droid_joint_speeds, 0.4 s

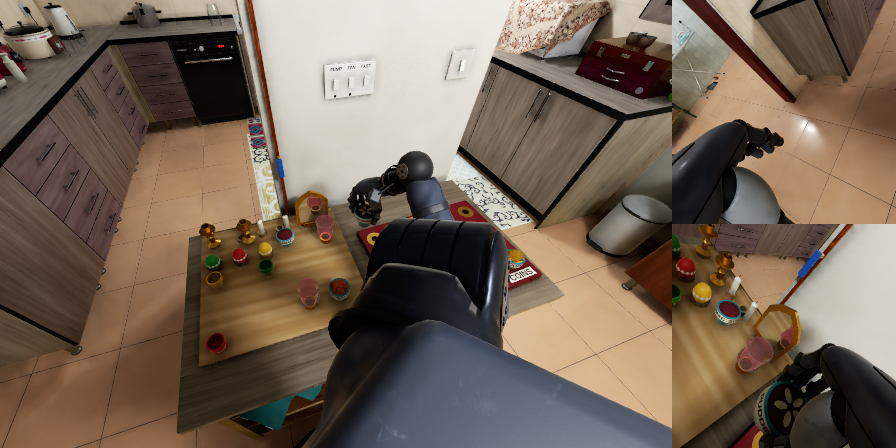R joints -22 23 64 119 50 -89 -18, 270 -567 201, 0 1 -100, 95 -30 0, 51, tips 15 13 124, 22 79 125, 4 80 126, -12 73 121, -28 75 110. L joints 60 92 -67 141 52 -69 69, 400 340 297, 0 0 -100, -98 -20 0, 96, tips 15 12 123, 21 -106 124, 4 -106 125, -13 -107 122, -28 -104 102. Torso joints 814. Base. Head -61 47. Camera 88 -70 725, 33 -60 -73, -88 -48 0

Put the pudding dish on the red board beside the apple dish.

[-0.09, -0.03, 0.49, -0.32, -0.06, 0.08, -0.04, 0.62, 0.000, 0.000, 0.000, 0.000, 0.000, 0.000, 0.000, 0.000, 0.000, 0.000, 0.000, 0.000, 0.000, 0.000, 0.000, 0.00, 0.00, 0.00, 0.00, 0.00, 0.00, 0.00, 0.00, 0.000, 0.000, 0.000, 0.000, 0.000, 0.000, 0.000, 0.000, 0.000, 0.000, 0.000, 0.000, 0.000, 0.000, 0.000, 0.001, 0.000, 0.000, 0.000, 0.00, 0.00]
